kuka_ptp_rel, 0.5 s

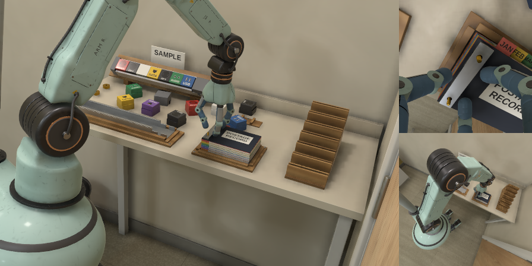R joints 8 17 107 4 48 58, 434 -57 69, -2 3 -100, 36 -93 -3, 39, tips 0 -26 146, 24 14 146, -25 14 146. Torso joints 190. Base. Camera -449 -803 698, 64 59 -49, 70 -71 7

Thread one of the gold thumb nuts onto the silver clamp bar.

PTP_REL {A1 -10.39, A2 -3.80, A3 0.18, A4 -4.22, A5 2.21, A6 -9.67}
GRIP(37.8)
SET_thumb({thumb_x 0.0, thumb_y -4.4, thumb_z 1.1})
SET_index({index_x 3.3, index_y 1.4, index_z 1.5})
SET_middle({middle_x -3.7, middle_y 2.9, middle_z 1.5})
